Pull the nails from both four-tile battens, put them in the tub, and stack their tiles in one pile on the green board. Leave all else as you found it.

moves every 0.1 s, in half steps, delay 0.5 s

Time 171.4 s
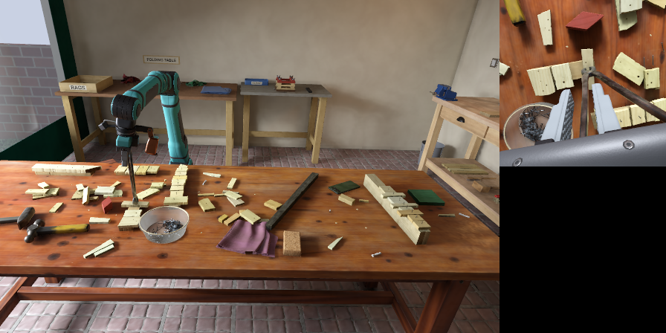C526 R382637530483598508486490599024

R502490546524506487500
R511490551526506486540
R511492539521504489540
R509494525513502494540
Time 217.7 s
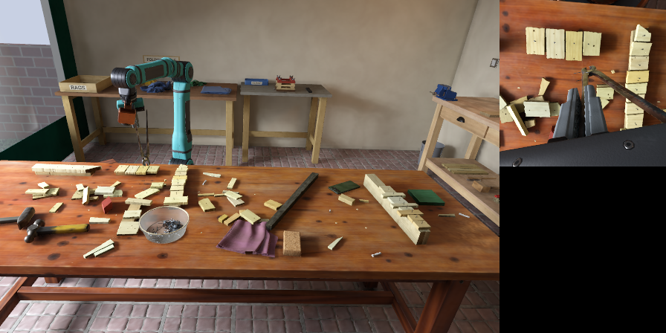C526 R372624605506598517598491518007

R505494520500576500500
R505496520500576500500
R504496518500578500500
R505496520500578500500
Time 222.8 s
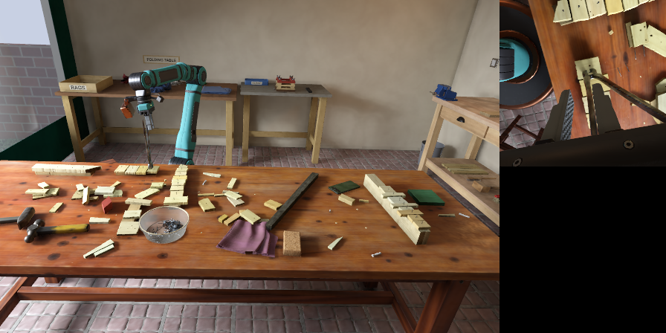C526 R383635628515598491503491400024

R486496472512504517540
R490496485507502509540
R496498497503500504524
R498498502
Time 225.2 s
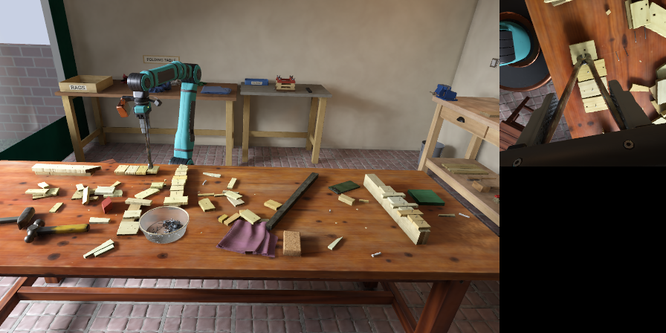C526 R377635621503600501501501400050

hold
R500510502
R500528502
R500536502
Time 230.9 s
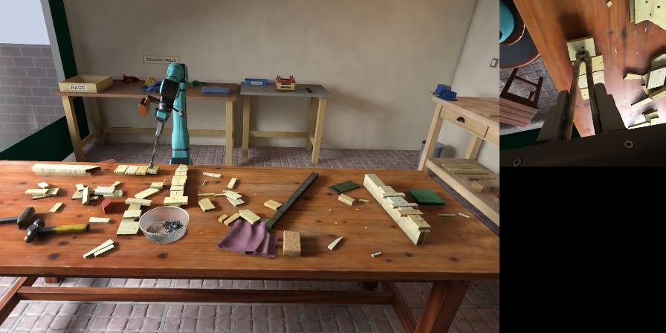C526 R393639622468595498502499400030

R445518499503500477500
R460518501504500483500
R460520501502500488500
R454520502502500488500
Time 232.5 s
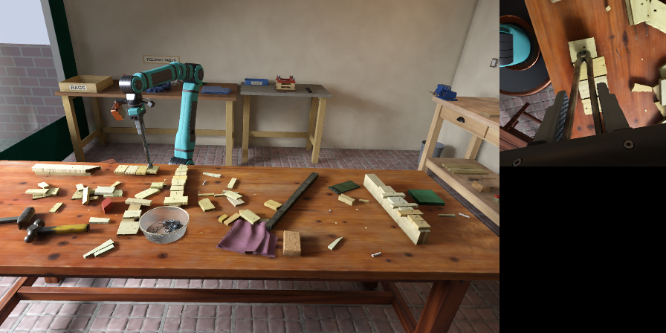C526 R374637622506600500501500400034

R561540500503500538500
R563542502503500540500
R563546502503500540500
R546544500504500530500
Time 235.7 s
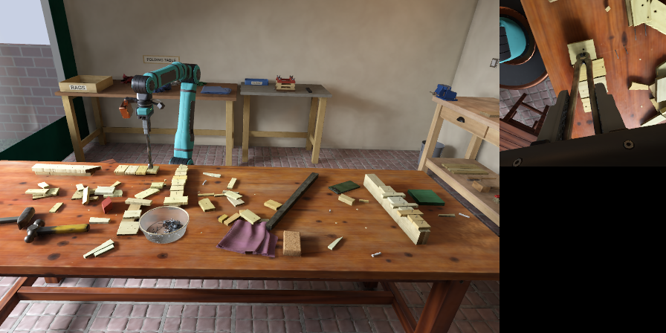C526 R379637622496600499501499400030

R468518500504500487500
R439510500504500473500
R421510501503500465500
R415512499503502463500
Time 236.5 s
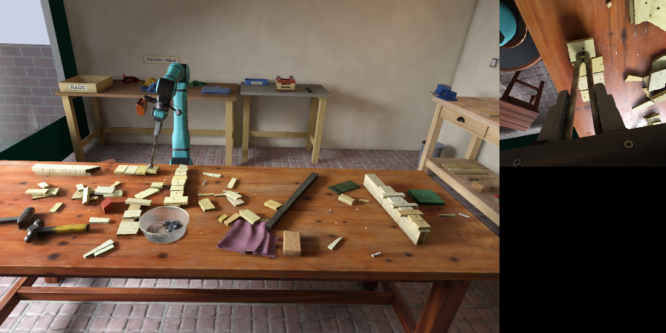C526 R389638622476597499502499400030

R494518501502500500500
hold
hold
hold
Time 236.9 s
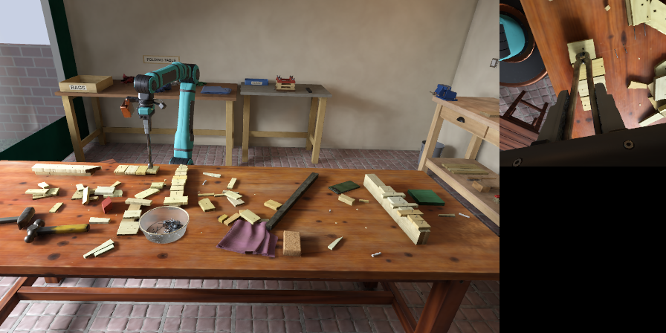C526 R379637621497600499501499400029

R498518502504500497510
R496518503503500494505
R498518500
R498516500
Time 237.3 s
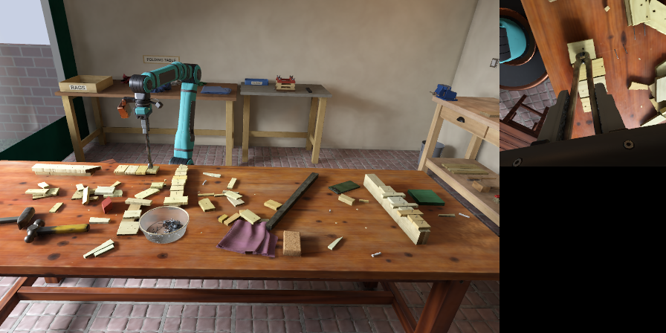C526 R377637622500600499501499400029

R500522500
R500526500500500500465
R506526501500500502500
R514526502501500508500
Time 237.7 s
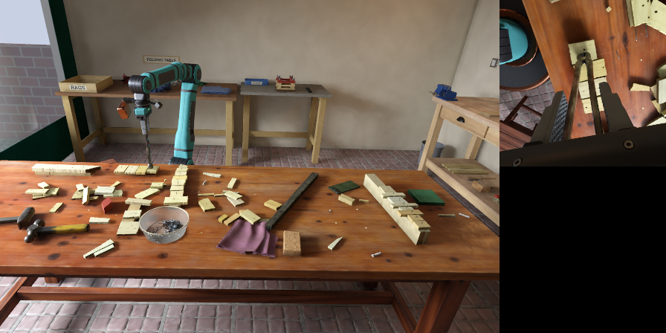C526 R377637622502600500501500400034

R531528502502500518500
R549528502502500530500
R561532500503500538500
R565534501503500540500
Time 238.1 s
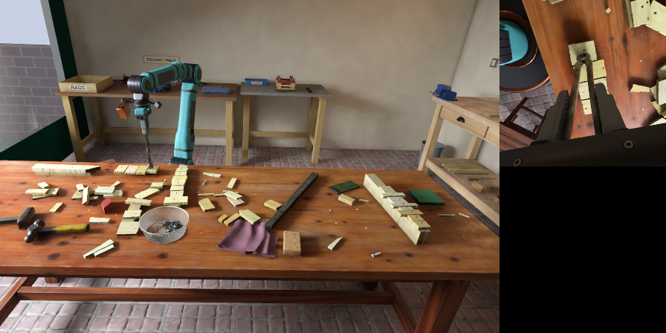C526 R377637622503600499501499400030

R563536500503500540500
R546534500504500528500
R522530501504500514500
R482518500503500494500
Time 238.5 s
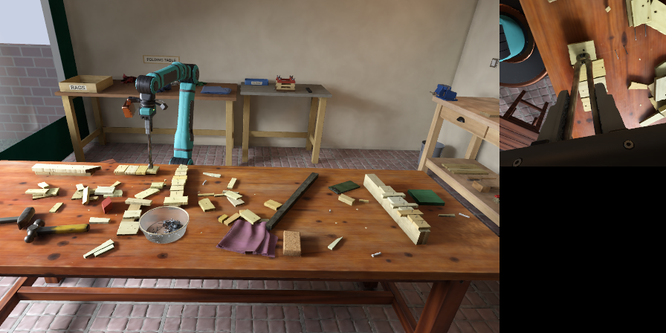C526 R382638622492600499501499400030

R446510501503500479500
R425506500504500467500
R417508501503500465500
R421510501504502467500
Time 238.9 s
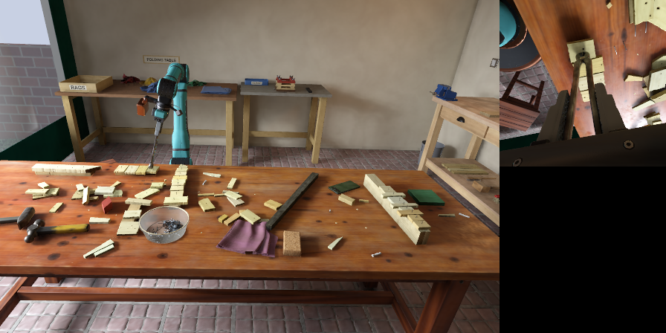C526 R392639622471596499501499400029

R444514502503502475500
R464516501504502481510
R482518502502500488505
R492512501503500490500
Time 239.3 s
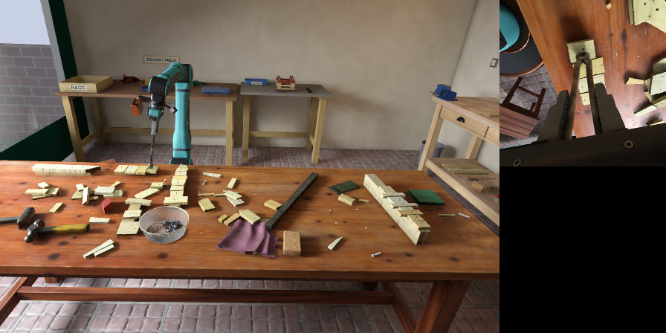C526 R385638622484599499502499400029

R496514501
R498516500
R500520500
R502522500500500500465
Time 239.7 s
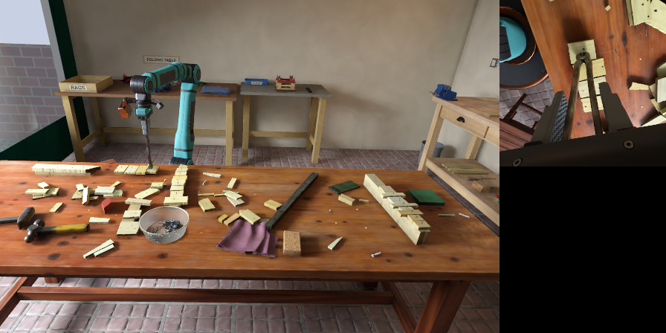C526 R377638622500600500501500400039

R506524501501500504500
R516524502501500510500
R534524501501500522500
R553526501502500532500
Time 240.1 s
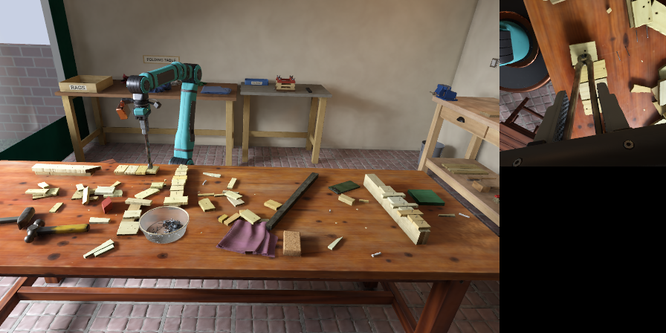C526 R376638622504600500501500400034

R563530502501500538500
R567534501502500542500
R561534502503500538500
R542532500503500526500
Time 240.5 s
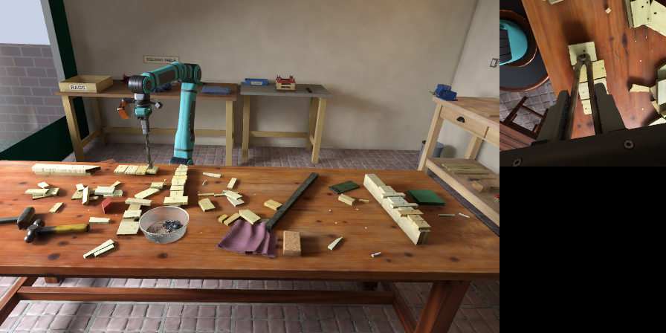C526 R379638622499600499501499400029

R514526500503500510500
R474514500503500490500
R441506500503500477500
R423504500502500467500
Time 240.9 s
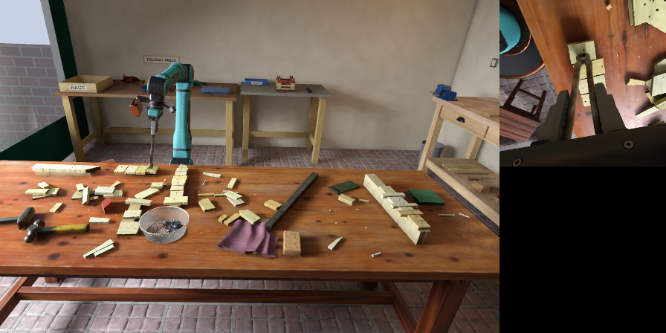C526 R389639622477597499501499400030

R417506501503502465500
R426510502502502469500
R448514501503502475500
R470516502504500481510
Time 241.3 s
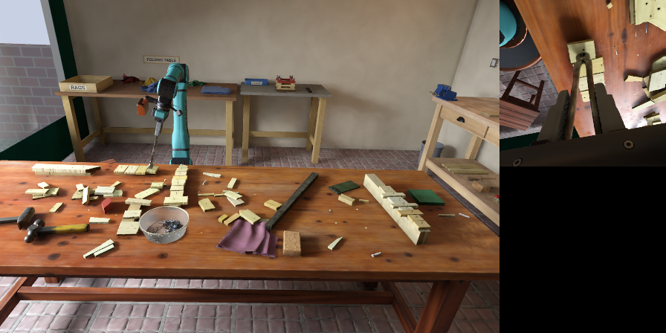C526 R390639622474597499501499400029

R490518501503500479505
R500518500501500480500
hold
R502514502
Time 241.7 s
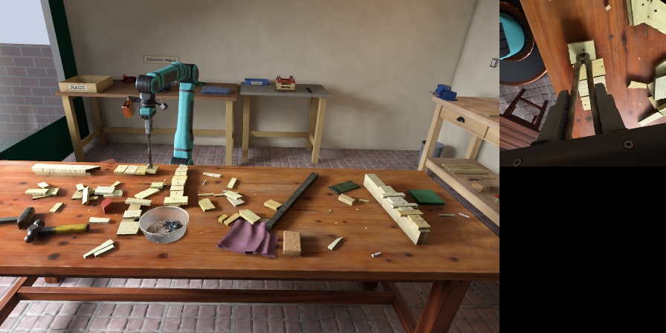C526 R379637622496600499501499400029

hold
R502512502
hold
R500512500
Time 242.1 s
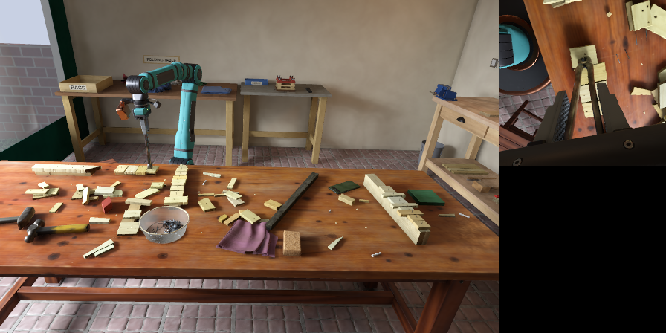C526 R377637622508600500501500400034

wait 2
R502514500502500498465
R504516501
R508518503502500502500
R515520504503500504500
R533522504502500514500
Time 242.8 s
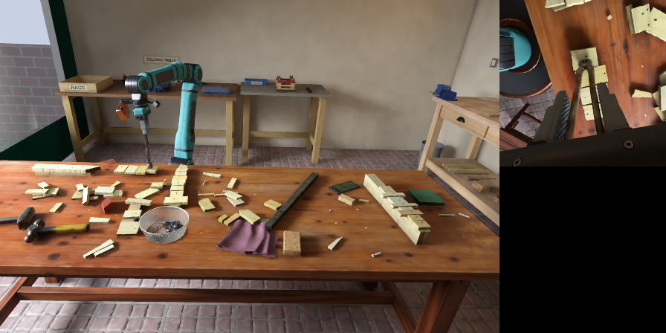C526 R377637622509600500501500400034

R551524503501500524500
R567526503502500532500
R575530502503500534500
R577532502503500534500
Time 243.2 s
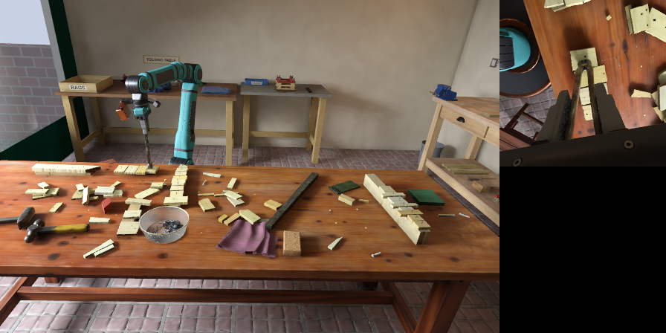C526 R378637622507600499501499400029

R575536502503500534500
R573538502503500534500
R571542503503500534500
R571546503503500538500
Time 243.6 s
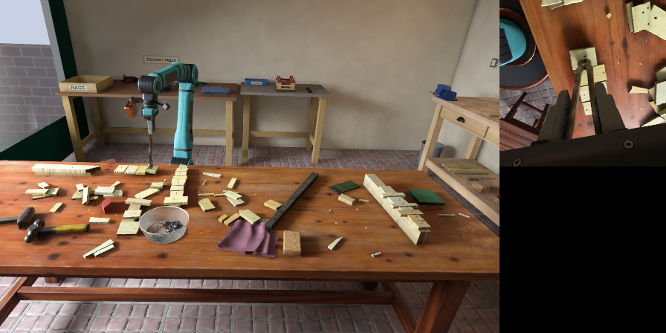C526 R385638622492600499501499400029

R569552503503500540500
R565554503503500538500
R555552503503500534500
R543546502502500530500
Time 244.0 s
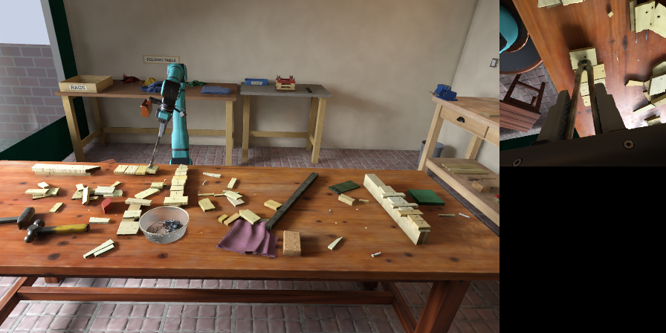C526 R397641622470595499501499400030

R529536502501502522500
R517524504
R503506504502502500500
R490486503500502488500
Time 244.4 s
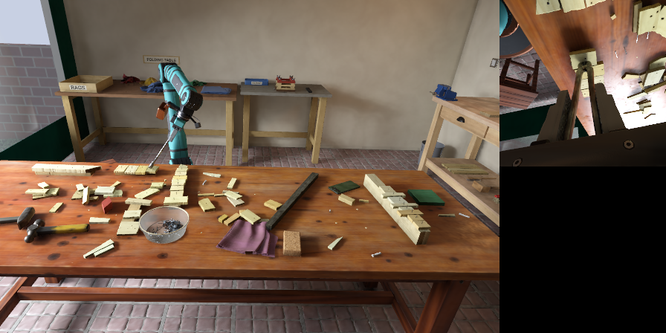C526 R408647622448586499501500400030

R474464503501502476500
R456446504501502464500
R440432502502502455500
R430430501500500454500
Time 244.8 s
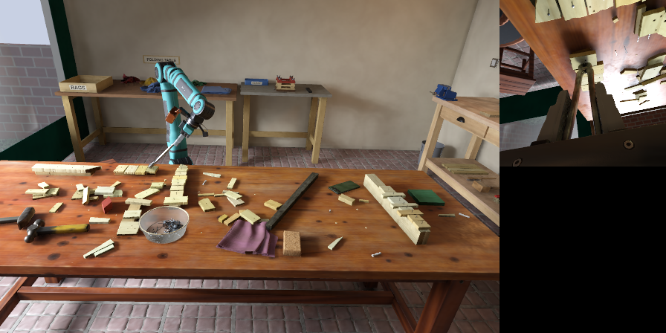C526 R413652622437578499502500400029

R428434502498500456500
R426440502497500460500
R426448502499500464500
R425452500499500466500
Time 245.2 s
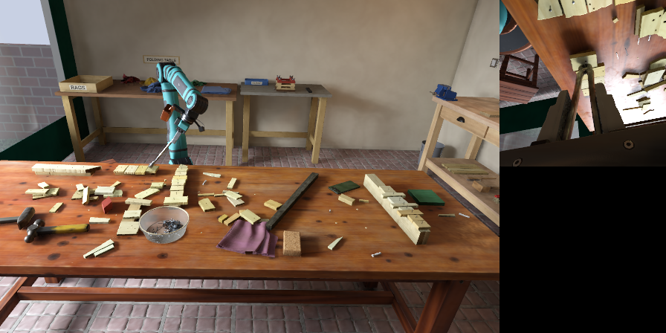C526 R409647622448586500501501400029

R425458500499500466500
R423458500499500466500
R422464502499500466500
R419466501499500466500
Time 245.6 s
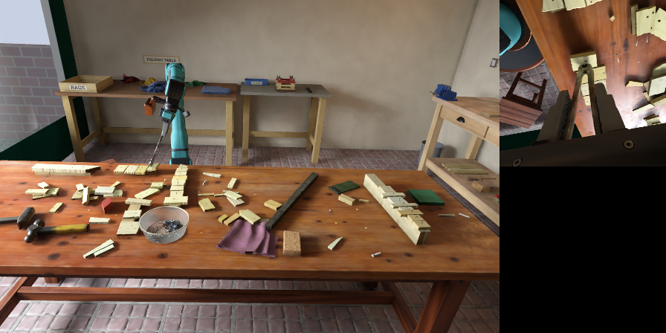C526 R398638622473596500501501400029

R424474502500500468500
R430480501500500472500
R448486501499500480500
R468490502
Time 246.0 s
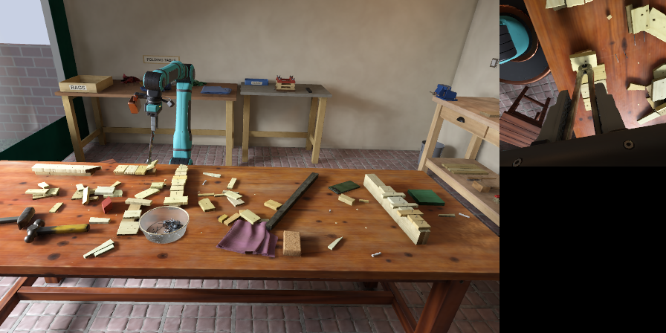C526 R386632622493600501501501400029

hold
hold
hold
R529508502
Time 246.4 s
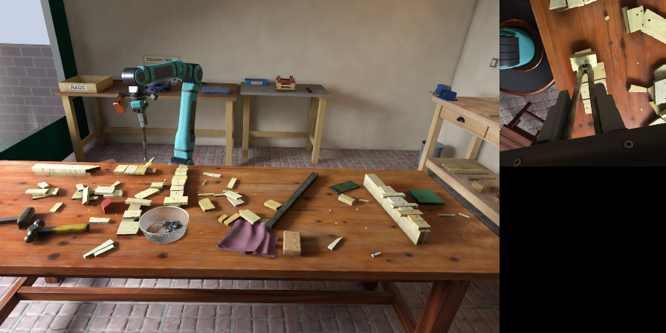C526 R375629622511599501501501400029

R553518503500500502500
R555528503
R537532503
R516532502
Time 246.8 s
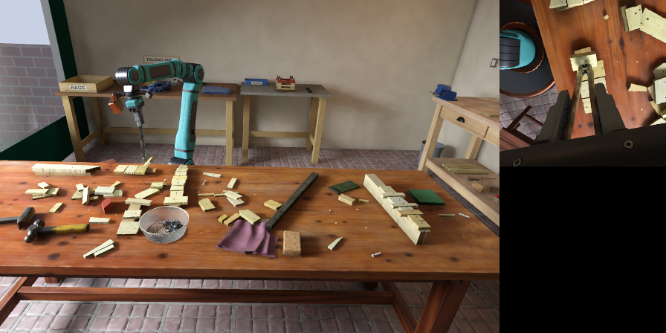C526 R372628622514599500501500400029

R504528501
R500524502
R500520502500500498500
R501518504
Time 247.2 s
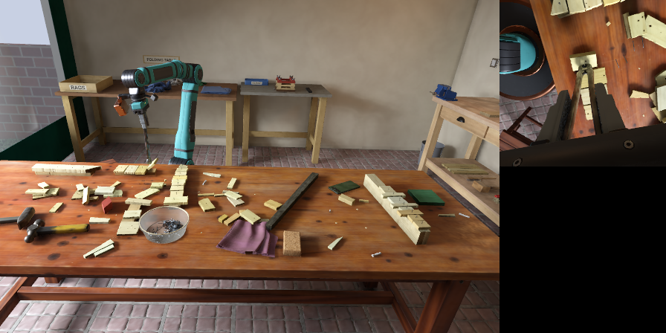C526 R378631622513599500501500400029

hold
hold
hold
hold
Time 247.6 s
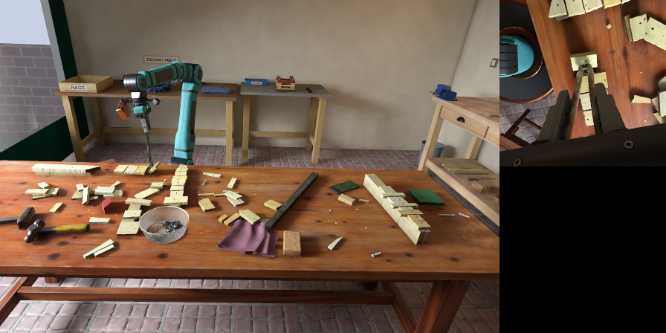C526 R379636621514599499501499400030

hold
R498496502
R499490504
R495478505
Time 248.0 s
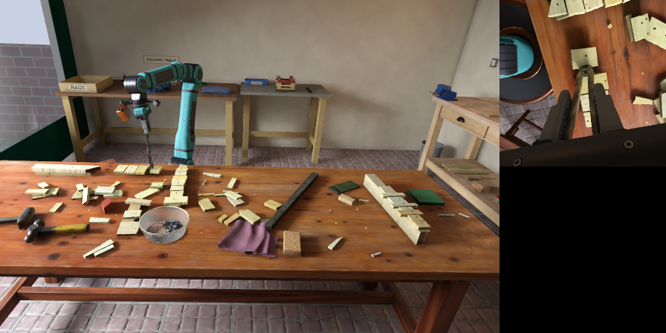C526 R379637622514599500501500400027

R492466503
R484458502
R478454501
R474460501
R472468502
R478478503
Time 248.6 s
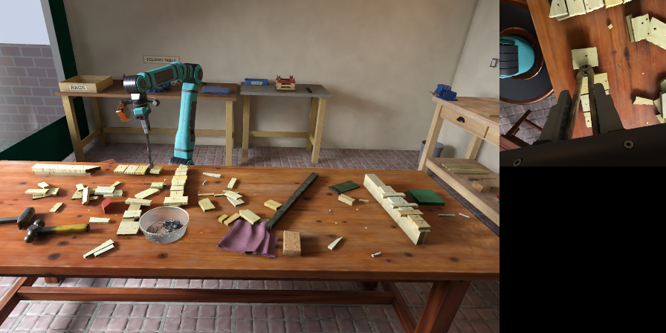C526 R379636622515599501501500400027

hold
hold
hold
hold
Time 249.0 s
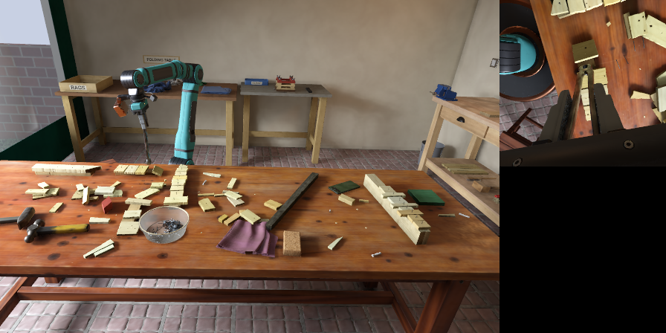C526 R376630622515599501501500400027

R535496487
R569496473
R598496463
R610496459
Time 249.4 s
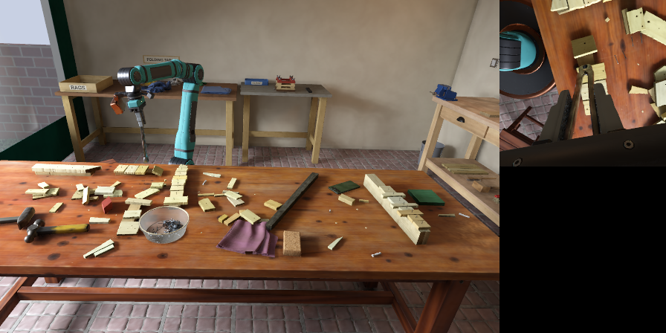C526 R374628622515599500501500400027

R610500459
R608506459500502498500
R600520462
R589534468
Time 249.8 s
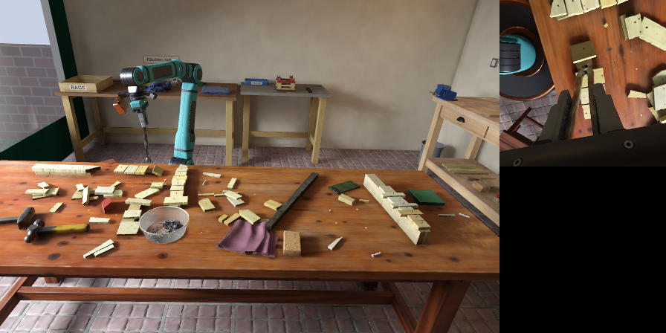C526 R379628619514599501501500400027

R568546477
R545550486
R525550493
R512548498
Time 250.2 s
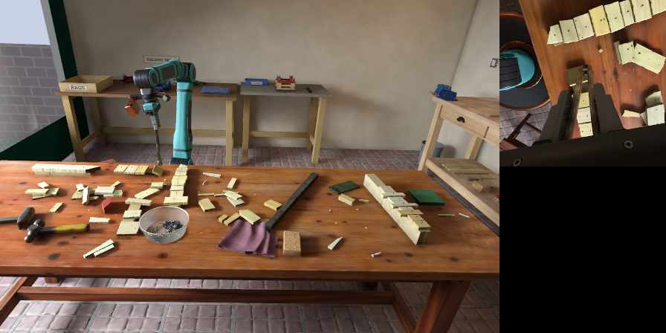C526 R398629612514599501501500400027

R504538501
R500530502500500500510
R500518502500500500506
R500514502
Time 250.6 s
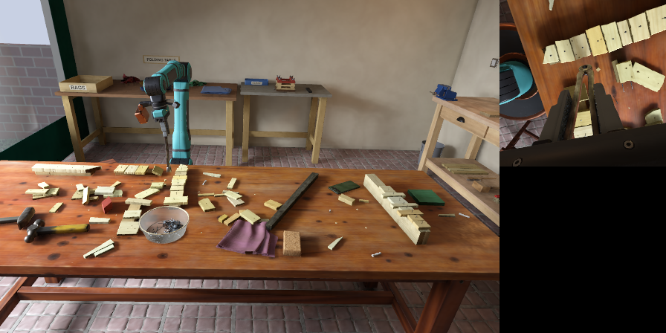C526 R406636609515599500501500400027

hold
R500508502
R496510503
R494514501498500502537
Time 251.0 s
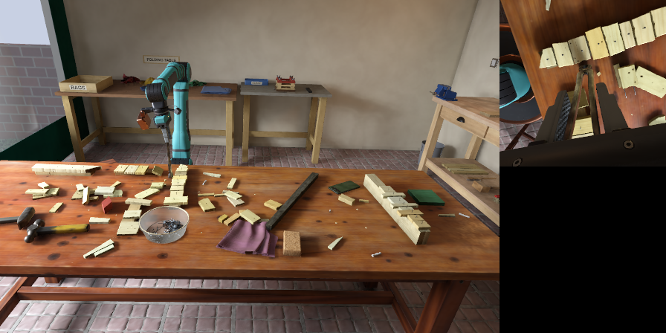C526 R407643608515599500501500400033

R494512497486500502500
R497512492472500502540
R499510494460500499537
R500510502452500500500
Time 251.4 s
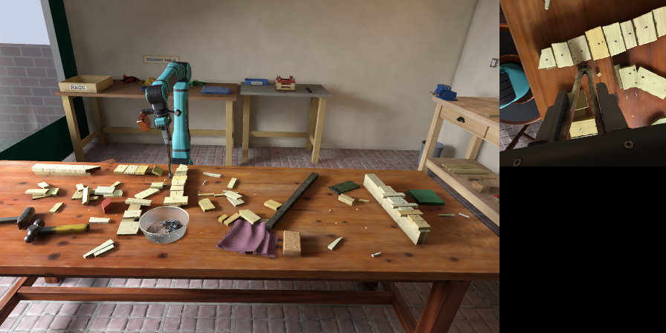C526 R407644608515599500501500400033

R500514512449500499500
R500520518452500500500
R500528516464500499500
R501536510474500500500
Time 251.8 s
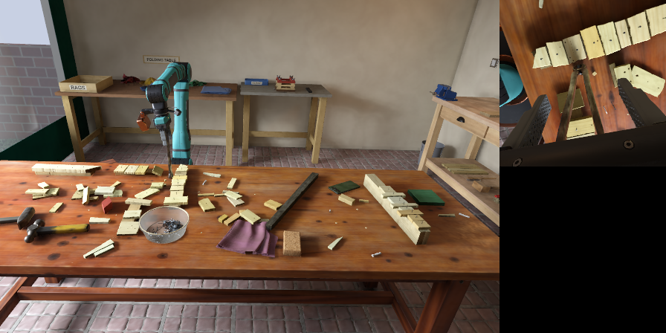C526 R406644608514599490501490400100

hold
R501540494
hold
R502536488496498501500
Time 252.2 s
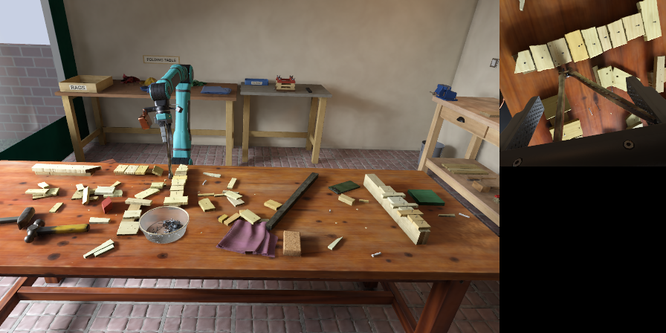C526 R406643610514594470500469405100

R502528484502498500500
R503518479510498501500
R502514471516500500500
R502514469518500500500
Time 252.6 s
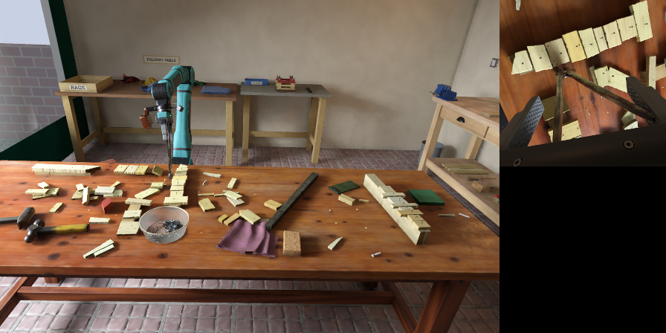C526 R406643612514592464500463407100

hold
R502514486506500499500
hold
hold
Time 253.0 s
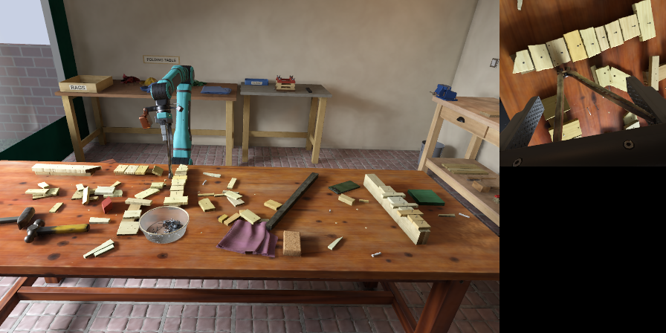C526 R406643611514594468501467405100

hold
R502508502
R505502505498500500510
R505502507
